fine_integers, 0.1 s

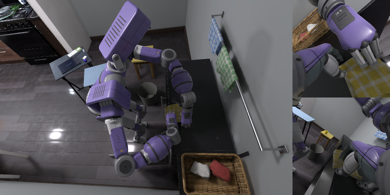R 364 -166 826, 0 30 -96, 0 96 30, 36, tips 15 21 124, 21 72 125, 4 72 125, -12 72 121. L 456 -167 828, 0 29 -96, 1 96 29, 36, tips 15 -21 124, 21 -72 125, 4 -72 125, -12 -73 122. Base. Camera 349 -537 1750, -14 52 -84, 99 3 -15
36398,-16553,82617,68,31028,4686,3622,1518,2124,12403,2069,7250,12515,406,7243,12543,-1241,7243,12134,45637,-16739,82765,-97,-31013,-4630,3625,1505,-2097,12430,2090,-7232,12502,379,-7213,12524,-1231,-7281,12168,0,0,0

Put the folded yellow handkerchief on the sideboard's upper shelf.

36081,-16847,84578,198,30976,4760,3639,1504,2073,12425,2071,7230,12595,430,7259,12532,-1263,7183,12195,45611,-17015,84812,-94,-31149,-3971,3656,1502,-2072,12428,2122,-7225,12561,403,-7192,12511,-1230,-7303,12191,7,0,1
